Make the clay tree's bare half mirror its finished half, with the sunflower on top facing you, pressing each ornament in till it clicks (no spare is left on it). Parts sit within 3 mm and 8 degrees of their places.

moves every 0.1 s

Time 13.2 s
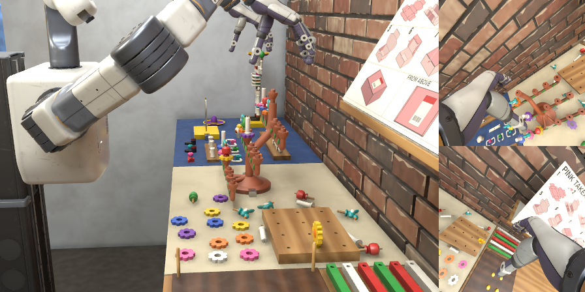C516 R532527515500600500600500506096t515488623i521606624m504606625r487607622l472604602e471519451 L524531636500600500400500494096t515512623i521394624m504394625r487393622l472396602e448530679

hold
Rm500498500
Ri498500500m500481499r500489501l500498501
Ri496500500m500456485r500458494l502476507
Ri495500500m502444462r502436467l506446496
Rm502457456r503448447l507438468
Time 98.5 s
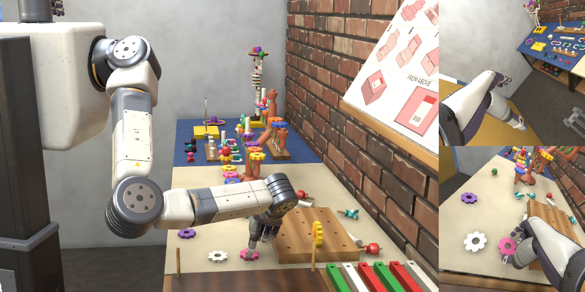C516 R518645524474597502515502599032t515514624i515579626m506543574r490540566l479539559e459590462 L359503674500600500473500404096t515512623i521394624m504394625r487393622l472396602e294502616

R499510500
hold
hold
hold
R500501500t500505500i500495500
R500502500
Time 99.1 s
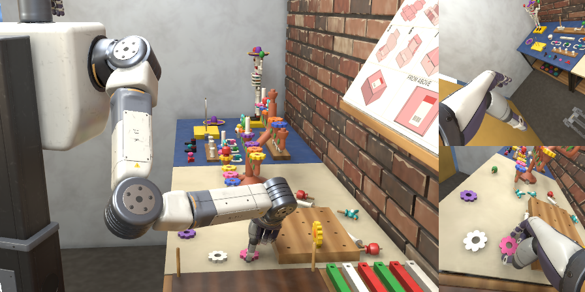C516 R518646524474597502515502599030t515516624i515578626m506543574r490540566l479539559e458591463 L359503674500600500473500404096t515512623i521394624m504394625r487393622l472396602e294502616

hold
Rt500504500i500494500
Rt500504500i500494499
Ri500493499
Rt499500500i500497499
R500501499t500507499i500492499m500500499r500500499l500500499
R500499499t501513497i502485497m500500497r500500497l500500497
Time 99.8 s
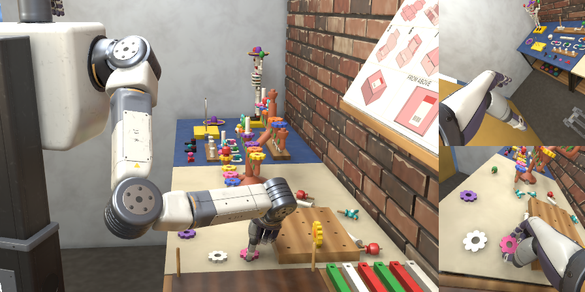C516 R518647524474597503515501599024t515520624i515575625m506543574r490540566l479539559e458591463 L359503674500600500473500404096t515512623i521394624m504394625r487393622l472396602e294502616

R501494500t501517496i502482496l501500497
R503485505t501514497i502485497m500500497r500500497
R505476512t501509499i501490499m500500497r500500497l501501497
R506469524t501507499i501492499m500500497
R508464535499500500500m500500497r500500497
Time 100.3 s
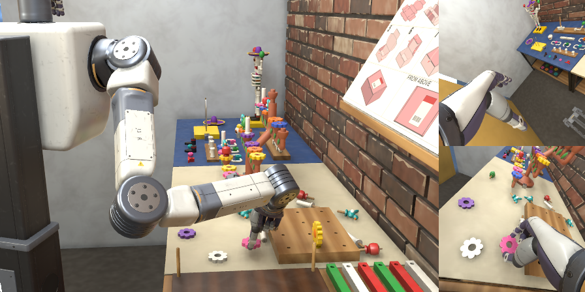C516 R520638529474597502515502599023t515520624i515573626m506544569r490540561l479540555e462590462 L359503673500600500473500404096t515512623i521394624m504394625r487393622l472396602e294502616

R508460544498501500500m500500497r500500497l500500498
R508457548496502499500i500492499m500500497
R508454551496503499500
R508452551495503499500m500501497r500501498l500501499e552499525
R508452550496504499500
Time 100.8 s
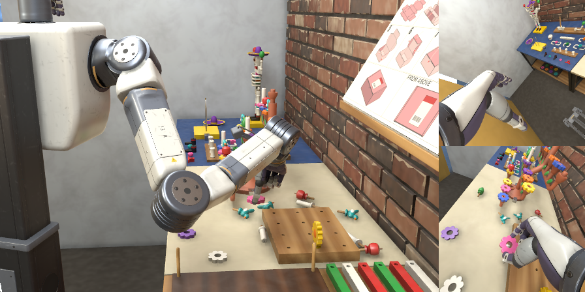C516 R524617551475597497518508598023t515520624i515574626m506544565r490540558l479540553e483590469 L359503673500600500473500404096t515512623i521394624m504394625r487393622l472396602e294502616

R510452549497504499500
R510452548498504499500t500508499r499501499l500501499
R512453547499503500500
R514454547500503500500
R517457547501504500500
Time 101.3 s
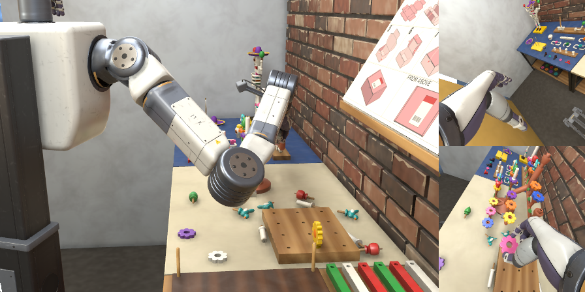C516 R530594575476597495524511596024t515520624i515574626m506545564r490542557l478542551e510582486 L359503673500600500473500404096t515512623i521394624m504394625r487393622l472396602e294502616

R520461546503504500500
R525466545505504500500
R529476542507504500500t500510498i501490498r500501500
R531486536507504501500t501512498i502488498m500500499r500501499
R525495525506503501500t501513497i502487497
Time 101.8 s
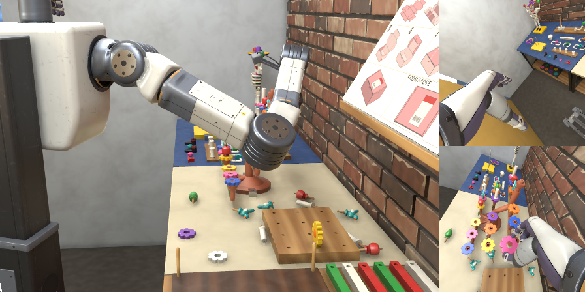C516 R542579596475597503530504595023t515521624i515573626m506545564r490542557l478542551e526568501 L359503674500600500473500404096t515512623i521394624m504394625r487393622l472396602e294502616

R518500514505503500500t501515497i502485497
R509502506t501517496i502484496
R504502502t500511498i501489498
R501501501t500508499i501493499
hold
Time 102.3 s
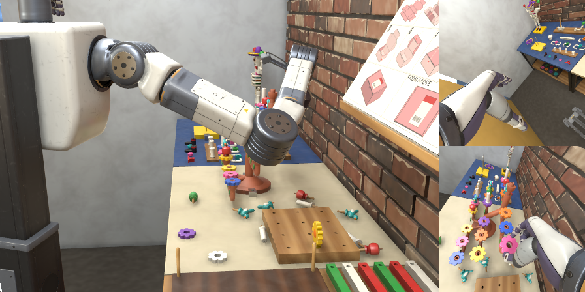C516 R547579600476597508533500594023t515521624i515573625m507545563r490543556l478542551e527567503 L359503673500600500473500404096t515512623i521394624m504394625r487393622l472396602e294502616

hold
R500500500m500500501
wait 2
R500501500
R500502500499500500500
R500505500499501501500
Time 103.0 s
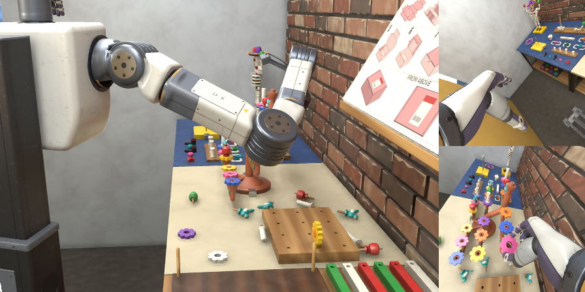C516 R547580600476597507533501594024t515520624i515573626m506545564r490543556l478542551e527568503 L359503674500600500473500404096t515512623i521394624m504394625r487393622l472396602e294502616

R500507500498501501500
R500510500
R500511500
R500510499t501508499
R500508499
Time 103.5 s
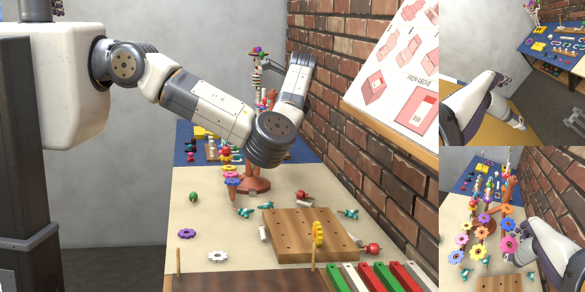C516 R547585600475597506534503594024t515520624i515573626m506545564r490543556l478542551e526569503 L359503674500600500473500404096t515512623i521394624m504394625r487393622l472396602e294502616

hold
hold
hold
Rt501504499i500496499
R500500500t500499500i500499500
R500496500t500498500i500502500
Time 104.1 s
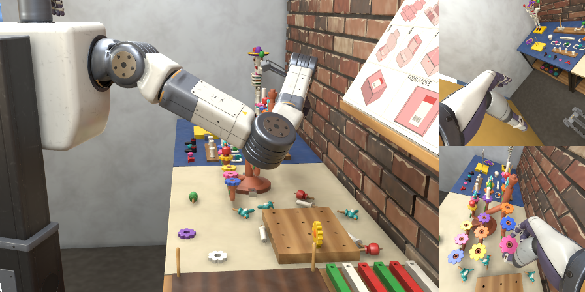C516 R547585600475597506534503594025t515520624i515574625m506545564r490543556l478542551e526569503 L359503673500600500473500404096t515512623i521394624m504394625r487393622l472396602e294502616

R502490499t500496500i500504500
R505484492t500490500i500511500m500499503r500499502l500499501
R507482483500500499500t500489500i500511500m500499506r500497503l500499504
R508488470500499495500t500492500i500507500m500500506r500498506l500499503
R507498460500497490500t500497500m500500506r500499504l501499505
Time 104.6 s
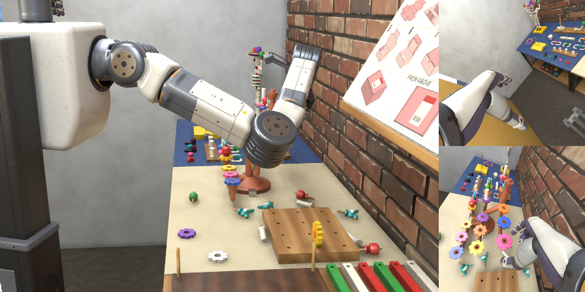C516 R549579596476597506534502594040t515509625i515585626m506544568r490541558l478541553e525569500 L359504674500600500473500404096t515512623i521394624m504394625r487393622l472396602e293502616

R504510453500496483500m500500505r500500503l500500503
R501519450500494478500r500500502l500500503
R498526448499493474500r500500502l500500502
R497529446499493473500r500500502
R497532443498493474500r500500502
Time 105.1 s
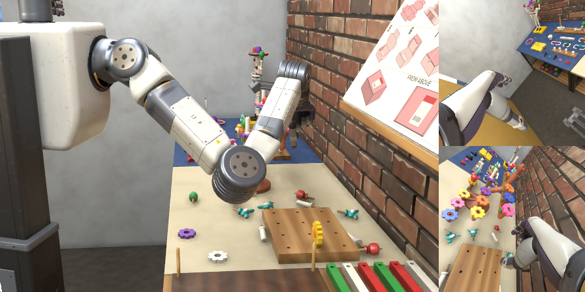C516 R551588569513599506523491597042t515508625i515585626m506544574r490540564l478540558e506584484 L359503674500600500473500404096t515512623i521394624m504394625r487393622l472396602e293502616

R499535442498493476500r500500502l501500501
R500538442497493477500r500500502
R501540442496492479500l501499501
R502540443495492481500
R504541445495492483500
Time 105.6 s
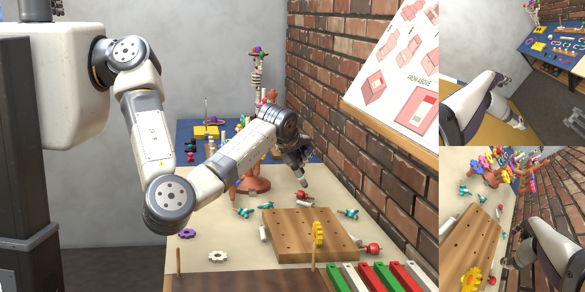C516 R552604544545589505509490599042t515508625i515585626m506544574r490540566l479539559e471591466 L359503673500600500473500404096t515512623i521394624m504394625r487393622l472396602e294502616

R505540451494492485500
R505538459494491487500
R504529473495493490500
R503520484497495494500
R502510494
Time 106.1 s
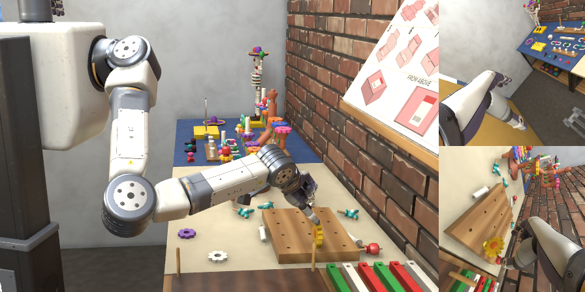C516 R555621523564577504495499600042t515508625i515585626m506544574r490540566l479539560e456588461 L359503673500600500473500404096t515512623i521394624m504394625r487393622l472396602e293502616

R501505498499499499500
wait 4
R500500500
hold
hold
R501502500
R502506500
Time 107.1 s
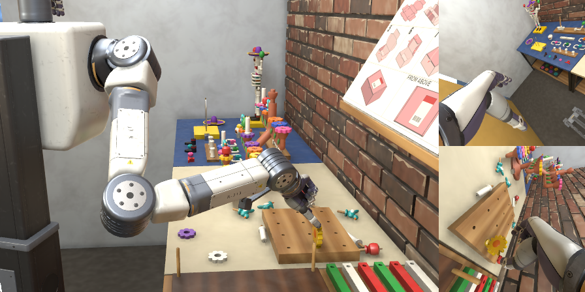C516 R555623523564577504494500600042t515508625i515585626m506544574r490540566l479539560e456588461 L359503673500600500473500404096t515512623i521394624m504394625r487393622l472396602e294502616

R504511501500501499500
R505514501
R506515500500501499500
R505514500
R504511500
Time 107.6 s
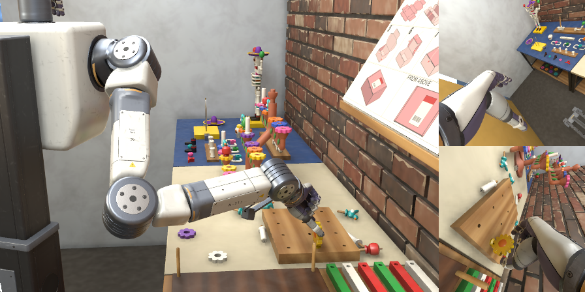C516 R558629523565576503495500600042t515508625i515585626m506544574r490540566l479539560e457591463 L359503674500600500473500404096t515512623i521394624m504394625r487393622l472396602e294502616

R503506500
hold
R500501501
hold
hold
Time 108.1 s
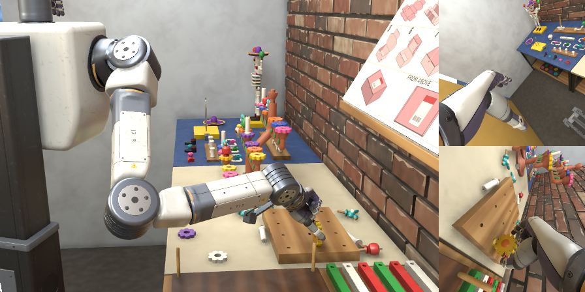C516 R558631523565576503495500600042t515508625i515585626m506544574r490540566l479539560e457591463 L359503674500600500473500404096t515512623i521394624m504394625r487393622l472396602e294502616

hold
Rt500504500i500495500
R501501499
hold
Rt500503500i500495500
Rt500503500i500495500
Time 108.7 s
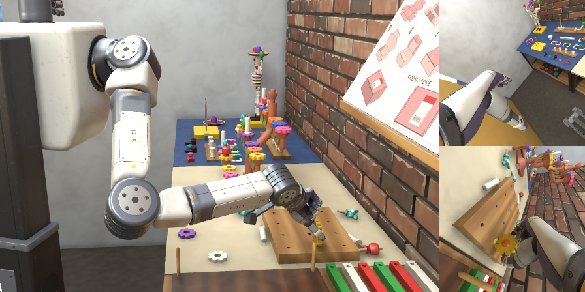C516 R559631523565576503495500600035t515512625i515580626m506544574r490540566l479539560e458591463 L359503673500600500473500404096t515512623i521394624m504394625r487393622l472396602e294502616

Rt500503500i500495500
Rt500504500i500495500
R500499500t500504500i500500499
R500497500t500505499i500494499r500500499
R499492501t501511499i501487498m500500497r500500497l500500498
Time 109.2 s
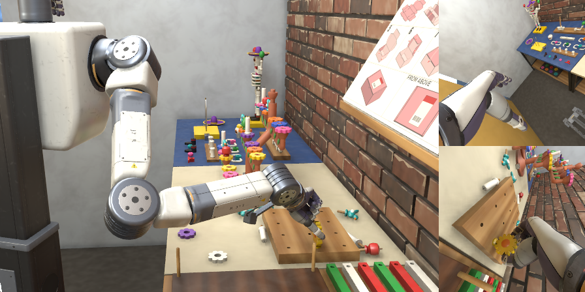C516 R559631523565576503495500600031t515515625i515577625m506544574r490540566l479539560e458591463 L359503674500600500473500404096t515512623i521394624m504394625r487393622l472396602e294502616

R499483505500500498500t501516498i502481497
R498474511500500496500t501517498i502483497m500500497r500500497l501500497
R497466523501500493500t501520497i502483497m500500497r500500497e500506506
R496462536501500491500m500500497r500500497l501501497
R497461546501500492500m500500497r500500497
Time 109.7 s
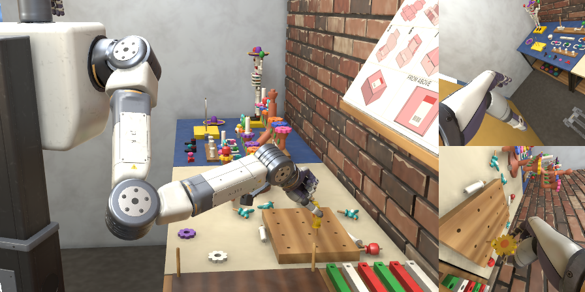C516 R558617531571570504495500600028t515515625i515574625m507544569r490540561l479539556e458593465 L359503673500600500473500404096t515512623i521394624m504394625r487393622l472396602e294502616

R499461552500500494500i502483496m500500497r500500497l500500498
R501460556500500496500t502518497m500500497r500501497l500500498e534519531
R501460557500500497500e540518537
R500459556m500500497r500501498l500501498e547512539
R499458556500499500500e554505540
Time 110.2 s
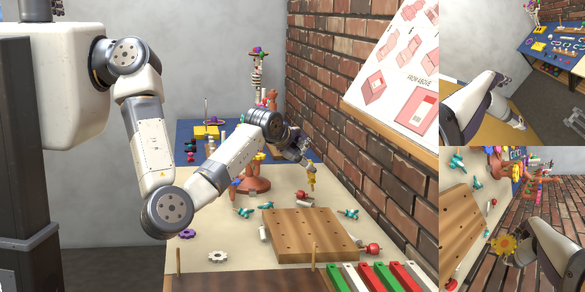C516 R558600555576565504495500600028t515515625i515574625m507544565r490540558l479540553e475600479 L359503673500600500473500404096t515512623i521394624m504394625r487393622l472396602e294502616

R499458555500499502500
R500458555500500503500m500501499r499501499l500501499
R499457555500500504500
R498457555500500505500
R497456555500499506500r500502499e556469554
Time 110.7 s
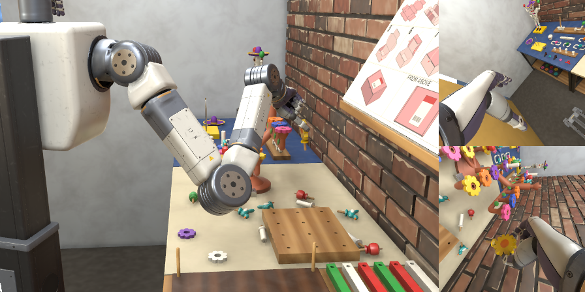C516 R558577585572569504494500600029t515515625i515574625m507545563r490541556l478541551e505595501 L360503673500600500473500404096t515512623i521394624m504394625r487393622l472396602e294502616

R497456555500499506500e550463556
R496455555500499506500e544458556
R495454555500500506500e536455557
R494454555500500504500e527457558
R492455555501500503500e515462563
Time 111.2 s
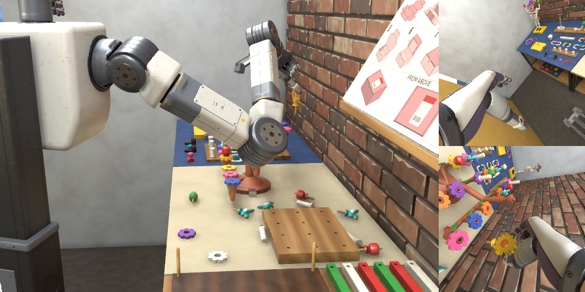C516 R556556611565576503495501600029t515515625i515574625m507545563r490543556l478541551e525575529 L359503673500600500473500404096t515512623i521394624m504394625r487393622l472396602e294502616

R489456555e505467565
R487458555e497468565
R483464556e490471562
R480473553e485477555
R479491544
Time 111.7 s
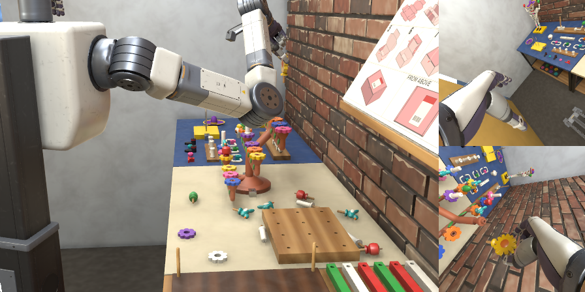C516 R550538638564577503495500600029t515515625i515574625m507545563r490543556l478541551e524560559 L359503674500600500473500404096t515512623i521394624m504394625r487393622l472396602e294502616

R480506534
R486516520
R492516509
R497511502
R498505500
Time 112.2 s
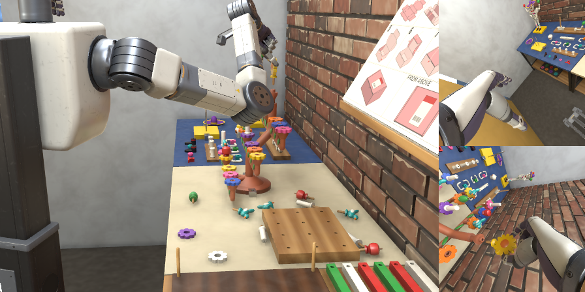C516 R544543648564577504494500600029t515515625i515574625m507545563r490543556l478541551e520562565 L359503674500600500473500404096t515512623i521394624m504394625r487393622l472396602e294502616

hold
hold
hold
hold
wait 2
R500501500
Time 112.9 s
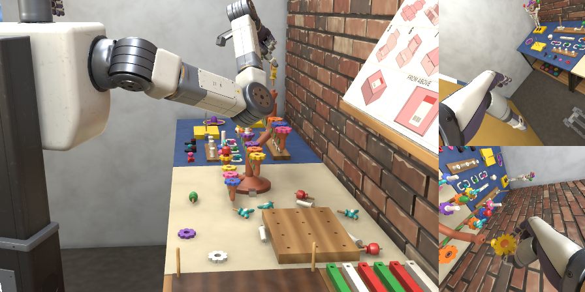C516 R543543647564577504494499600029t515515625i515574625m507545563r490543556l478541551e520562565 L359503673500600500473500404096t515512623i521394624m504394625r487393622l472396602e294502616

R500503500
R500505501501501500500
R501506501502501500500
R500508501
R500511500
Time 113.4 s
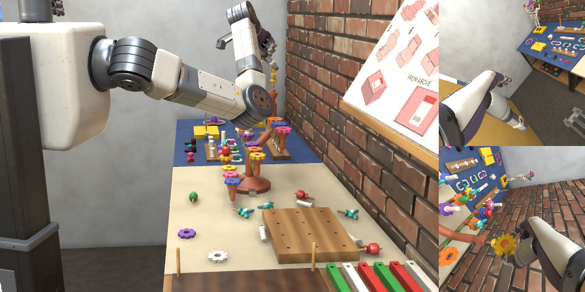C516 R544546648564577505495498600029t515515625i515574625m507545563r490543556l478541551e520564563 L359503674500600500473500404096t515512623i521394624m504394625r487393622l472396602e294502616

R500514500
R500514500
R500512500
R500509500
hold
